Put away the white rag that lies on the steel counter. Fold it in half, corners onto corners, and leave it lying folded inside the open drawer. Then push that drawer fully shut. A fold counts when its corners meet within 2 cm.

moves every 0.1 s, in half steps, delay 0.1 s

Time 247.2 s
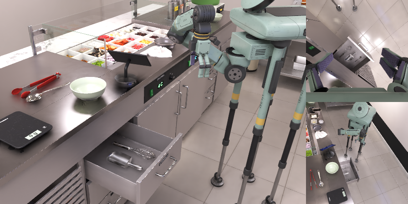C530 R552634549500600500524500403120e537616627

hold
R496500511500498500500
R489502529501496502500e506498530
R479504553503494503500e517494558
R471504574504492505500e528492579
R462506597504488505500e539496601
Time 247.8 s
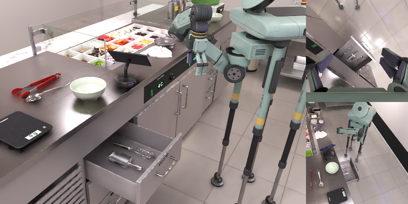C530 R549635557498600501528502404120e538616633

R454506616505486507500e552496615
R450508622507484506500e563498614
R451508624508484508500e570502607
R450508626508484508500e576508600
R449508629508484508500e578512590
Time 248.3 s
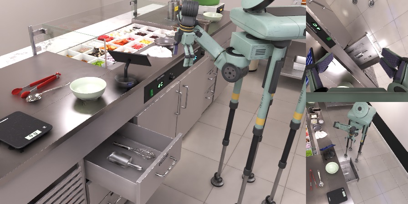C530 R537637588492600505540508409120e552616662

R451510628508484508500e579516581
R452510630508484508500e575522572
R454512629506484504500e569528564
R457516628502484499500e573520553
R459520631500484496500e583506545
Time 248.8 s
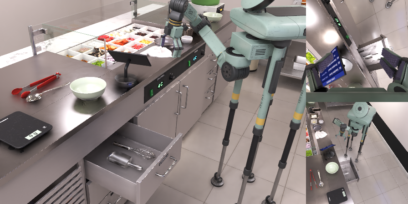C530 R524640622486599508553514417120e572622684

R462520630500484496500e578500534
R464520627500486496500e562502523
R464524629500486496487e544514520
R467526630500484496500e537508515
R466528628500484496469e524508511
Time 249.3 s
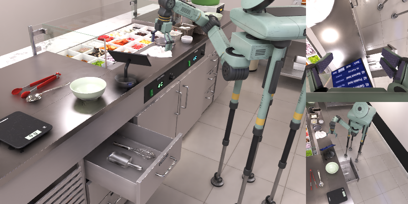C530 R514646657491599505566510425119e590624693

R467528630500484496500e507518510
R465530631500484496462e493528509
R466532628500484496500e489508500
R466532628500484496463e482498495
R466530628500486496500e466506493
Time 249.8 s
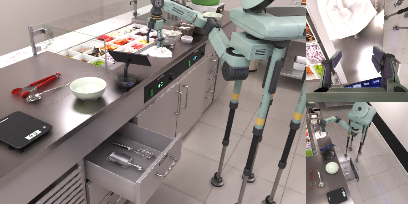C530 R506654692496600502577505436079e592628695

R465532626500486496470e450516489
R470530616500486496500e443518485
R474524596501488497483e441510480
R480518574501490497500
R484512548502494499500
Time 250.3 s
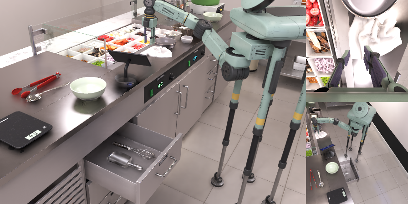C530 R499661722500600499584500446039e579631692

R489506524503496501500
R492502512
hold
hold
R497500499
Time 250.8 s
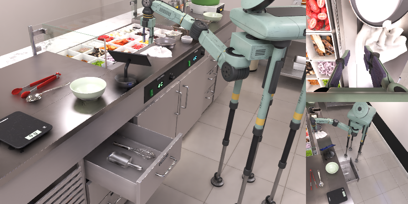C530 R497662727500600500586500449039e573632689

hold
R500500500500500500497
R502512499
R504532500499500498496
R506544499
R507544501
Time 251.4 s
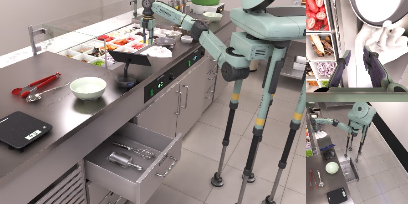C530 R497665727500600500586500449034e574634690

R504528500
R502512499
hold
hold
R500502500
R500506500
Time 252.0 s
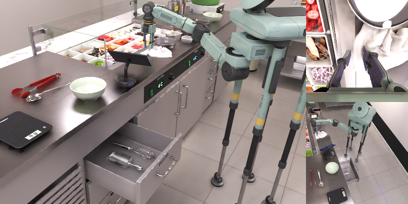C530 R498672727500600500586500449034e577637693

R500510500
R500512500
R500512500
R500512500e503498503
R500510500
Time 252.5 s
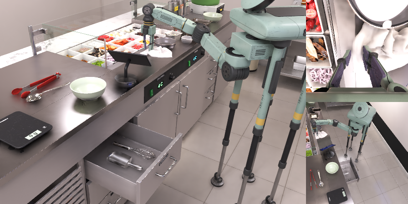C530 R498674727501600500586499449034e578639693

R500510500
R500500500
hold
hold
hold
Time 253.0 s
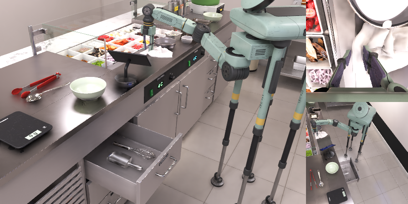C530 R498675727501600500586499449034e578638693

hold
hold
R501500502500500500467
hold
hold
hold
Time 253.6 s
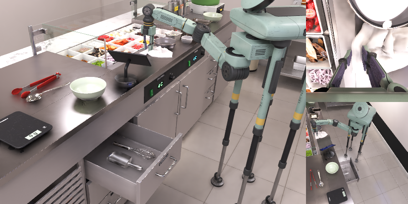C530 R498675727501600500586499449025e578638694

hold
hold
hold
hold
hold
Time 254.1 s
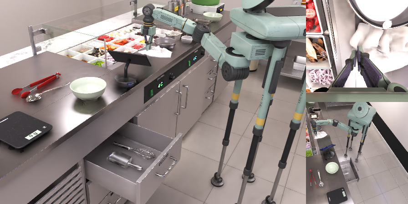C530 R498675727501600500586499449002e578638694

hold
R498494496
R498478490
R495456478
R493430464
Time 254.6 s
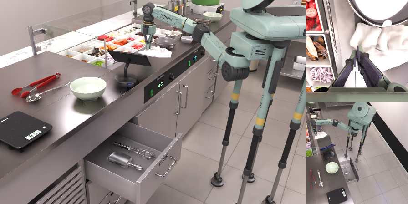C530 R498672726501600500586499448002e578637693

R491412454
R493402449e483448470
R496410450e485448470
R497432462
R498454475
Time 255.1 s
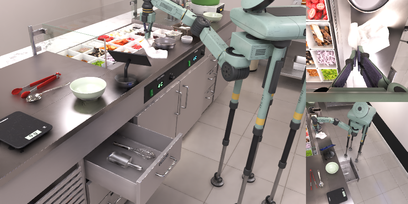C530 R496649714500600500586500449002e574626687

R499476487
R498492496
hold
hold
hold
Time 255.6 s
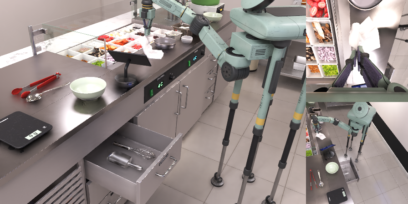C530 R496644711501600500586499449002e572623684

hold
hold
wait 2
R504490489504498505500
R508478477509494511500e538504523
R513462464515490520500e555506531
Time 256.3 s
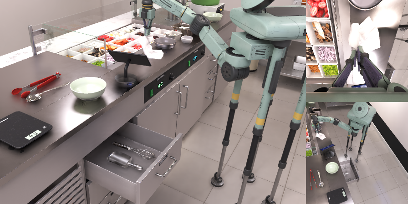C530 R496644710499600501586501449002e574623685

R516450452519486524500e564508531
R523438438524482531500
R530434424526478535500
R537444410525476533500
R545458398522476525500e565498513
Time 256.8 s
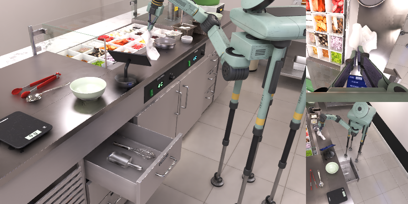C530 R501630696473594519588532465002e592623693

R553476390518474512500e538500507
R559490385515472500500
R558504383513474494500
R558514383510476493500
R552522379512476493500
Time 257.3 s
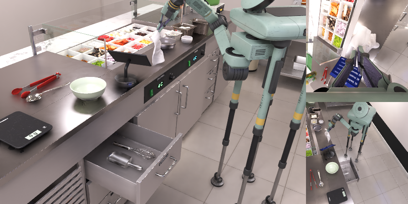C530 R516624667457586527588546493002e602623695

R541528378512474493500e450496489
R527538377504474485500e418502481
R515546374499472477500e405498472
R501552376497472473500e406488460
R491556378495474474500e409486452
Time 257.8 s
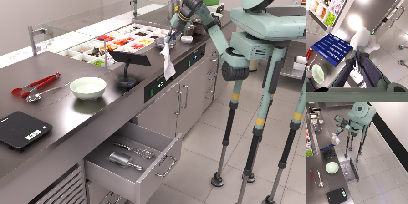C530 R526632634460588524591537517002e587621690

R482562379493474473500e407492447
R477564381493474473500e407498442
R471566384493474473500e407506436
R470570385495474474500e407514431
R466572392496474480500e413522431
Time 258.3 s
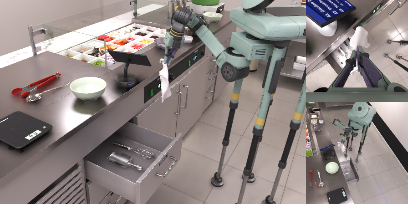C530 R521649603478597513591516537002e563619675

R462576392496472486500e417530429
R458578398496472491500e425538432
R454584400496472491500e430542428
R453586403496472491500e436546428
R452586405495474493500e441550425
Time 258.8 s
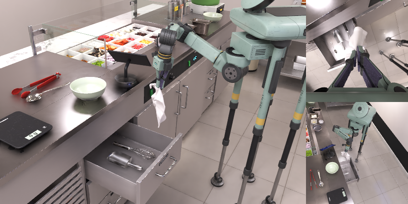C530 R512669575489599507581505558002e542627656

R452584405495474493500e448554425
R450586406497472493500e453554418
R451586408497472493500e459556415
R455582412498474494500e467550414
R459574422498478494500e476542419
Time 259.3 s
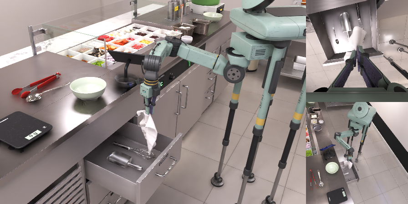C530 R499691551496600502565501576002e529641635

R465562434498482496500
R476544454497486497500
R485528471497490499500
R492514486
R495508493
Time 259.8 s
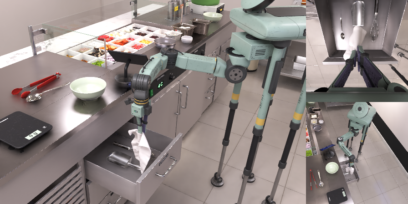C530 R492705535500600500552500585002e525649619

hold
hold
R500500500
hold
hold
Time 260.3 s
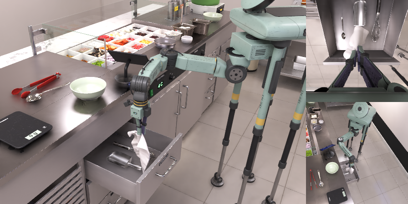C530 R491706535500600500552500586002e524650619

hold
hold
hold
hold
hold
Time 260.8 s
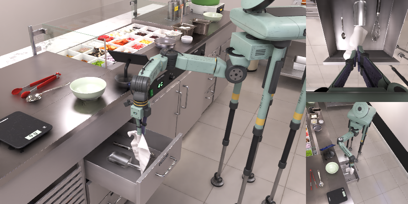C530 R491706535500600500552500586002e524650618

hold
hold
hold
hold
hold
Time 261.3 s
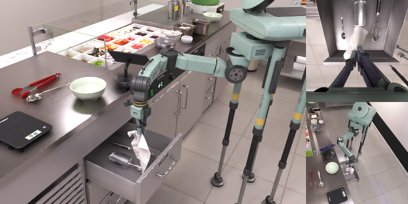C530 R491706535500600500552500586002e524650618

hold
hold
hold
hold
hold
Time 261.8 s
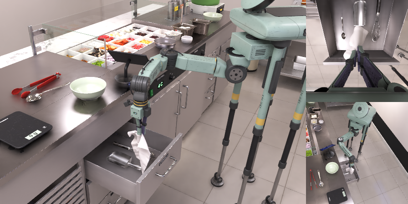C530 R491706535500600500552500586002e524650618

hold
R498516496
R494534492
R492550486
R490558482498500501500e497524482
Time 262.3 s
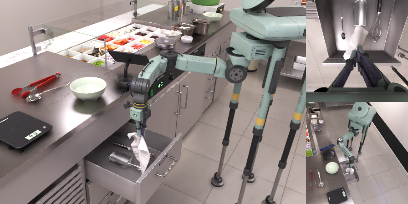C530 R491709534500600500552500586002e524652618

R489558479495500504500
R484554479490500507500
R484550474488498507500
R483546470488500507500
R481544467488500507500
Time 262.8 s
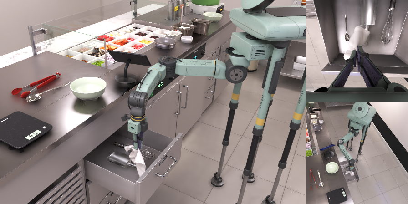C530 R487724528497600495551506586002e524660615

R478544464486500508500
R478540464486500508500e501526487
R478540464486500508500e502522488
R478538464487500510500
R477540462486500508500
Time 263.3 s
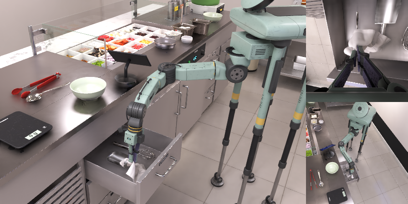C530 R482735519490598484551519584002e524668611

R475538463486500508500
R478536464488500507500
R483530470491500508500
R487522480492500506500
R493512488
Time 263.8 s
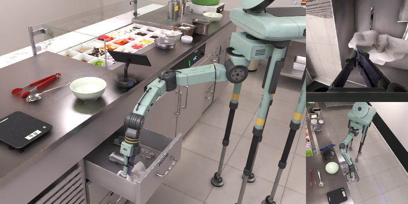C530 R476746509484595473549531581002e525675606

R498506494
hold
R500500500
hold
hold
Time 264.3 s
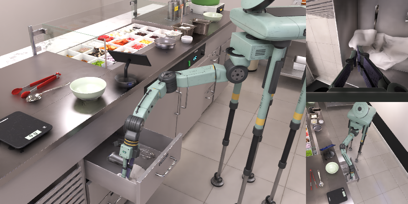C530 R475747508483594471549533581002e525677605

hold
hold
hold
hold
R495484504500496500500
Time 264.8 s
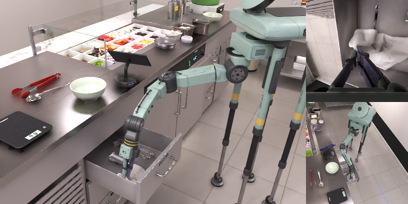C530 R475747507483594471549533581002e525677605

R491468510504492498500
R487458515506490498500
R489458514506490498500e496472495
R487456516507490497500e498470496
R488458518507490497500e497474493
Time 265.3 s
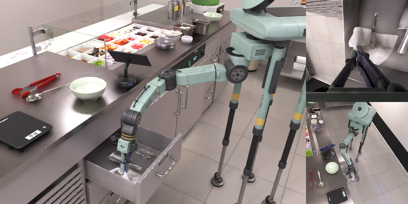C530 R473739510486595473544530585002e525673605

R489462514506490498500e498476494
R491472510506492498500
R494482507504496498500
R497490503
hold
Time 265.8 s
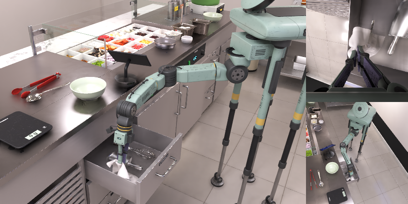C530 R470731513490597477538525589002e524667604

hold
hold
hold
hold
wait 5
R501516497498498501500
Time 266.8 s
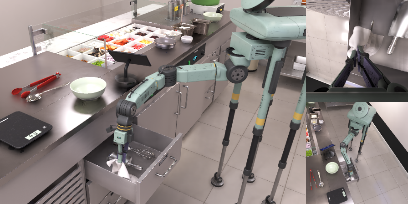C530 R470730514490597477538525589002e524667604

R501530493494498502500
R502542490493500503500
R502542490493500503500
R505544491491502504500
R505544491489504505500e502524519
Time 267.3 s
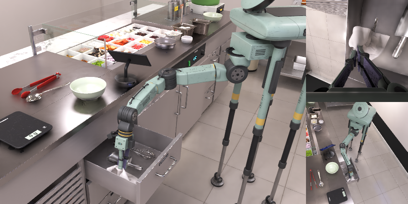C530 R471739512488596473537530588002e525672605

R506538493489504505500
R503526497491504504500
R501516497
R501508497
hold
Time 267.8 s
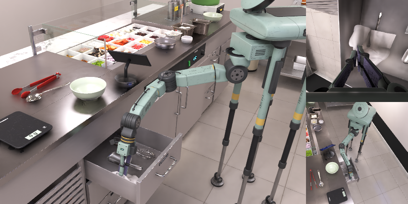C530 R472747510484593466539537584002e525678609

hold
R500500500
hold
hold
hold
R504502505491506504500
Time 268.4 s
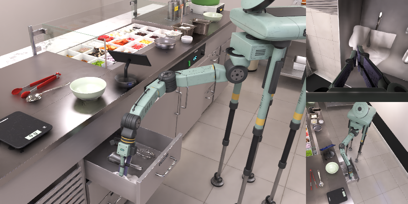C530 R472747510484593466539537584002e525678609

R507504512482514510500
R512508517476520515500
R514510518472522516500
R520512522472522516500
R525516528472520516500
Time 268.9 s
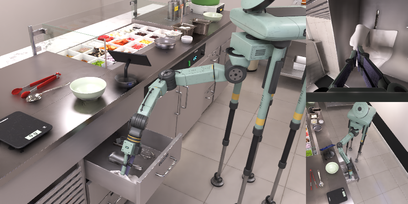C530 R474749513470584455545554571002e527683623

R530522533475516517500
R530524535479510516500
R530526533482508514500
R525524526484508513500
R520524520491506508500
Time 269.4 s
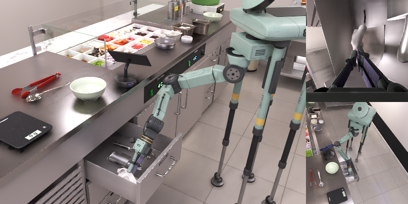C530 R482754522453568444544574551002e537700642

R516524517495502504500
R513524516
R513526516499502503500
R510524513
R508520509498502501500
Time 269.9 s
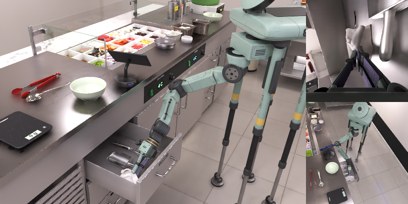C530 R486760526448562442542578546002e545710648

R505512507
R504506505498500501500
R501504502
R500502500
hold
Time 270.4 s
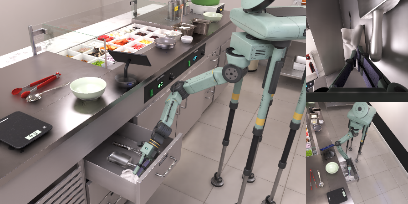C530 R487764528447561441541579545002e548713649

hold
hold
R512496503500494500500
R525494507500488500500
R525494507500486500500
R519494505500488500500
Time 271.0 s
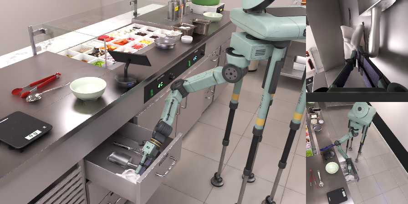C530 R491763529450561439539579547002e548711651

R515496504500492500500
R508498503
R503500501
hold
hold
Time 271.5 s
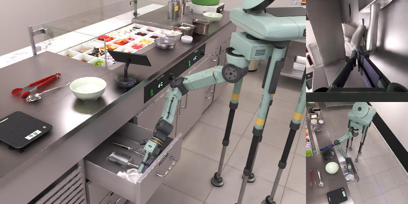C530 R493762530453561436537579549002e548708654

hold
hold
hold
R492500501508500494500
R485500505518500486500
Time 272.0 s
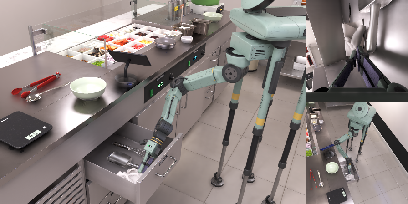C530 R493762530453562437537579549002e548708654

R482498503523498483500
R483498505523498483500
R485500505523500483500
R487502501523500483500
R492508497525500483500
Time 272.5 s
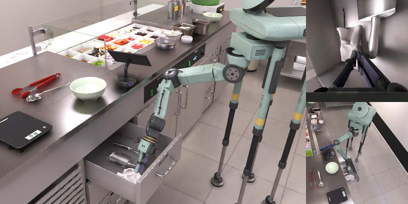C530 R489762531464580451547561564002e535691646

R497512497523500483500e471456447
R506514493520500485500
R511514491516500487500
R512512488513500490500
R511508491508500494500
